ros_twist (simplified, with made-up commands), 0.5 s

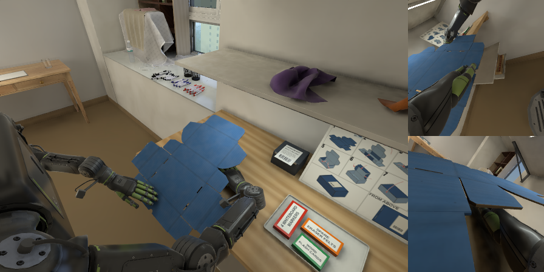R 613 -126 828, 16 40 -90, 34 83 43, 29, tips 56 104 74, 27 143 97, 4 153 102, -18 145 98, -40 121 88. L 276 76 813, 11 -15 -98, -57 80 -18, 29, tips 55 -104 74, 27 -143 97, 4 -153 102, -17 -145 97, -40 -121 88. Base. Camera 171 -451 1518, 55 57 -61, 72 -69 1

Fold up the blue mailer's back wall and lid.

right_twist: {linear: {x: 0.006, y: 0.018, z: -0.002}, angular: {x: 0.01, y: -0.01, z: 0.00}}
right_gripper: {position: 0.029}
right_thumb: {thumb_x: 0.000, thumb_y: 0.000, thumb_z: 0.000}
right_index: {index_x: 0.000, index_y: 0.000, index_z: 0.000}
right_middle: {middle_x: 0.000, middle_y: 0.000, middle_z: 0.000}
right_ring: {ring_x: 0.000, ring_y: 0.000, ring_z: 0.000}
right_little: {little_x: 0.000, little_y: 0.000, little_z: 0.000}
left_twist: {linear: {x: 0.000, y: 0.000, z: 0.000}, angular: {x: 0.00, y: 0.00, z: 0.00}}
left_gripper: {position: 0.029}
left_thumb: {thumb_x: 0.000, thumb_y: 0.000, thumb_z: 0.000}
left_index: {index_x: 0.000, index_y: 0.000, index_z: 0.000}
left_middle: {middle_x: 0.000, middle_y: 0.000, middle_z: 0.000}
left_ring: {ring_x: 0.000, ring_y: 0.000, ring_z: 0.000}
left_little: {little_x: 0.000, little_y: 0.000, little_z: 0.000}
cmd_vel: {linear: {x: 0.000, y: 0.000}, angular: {z: 0.000}}
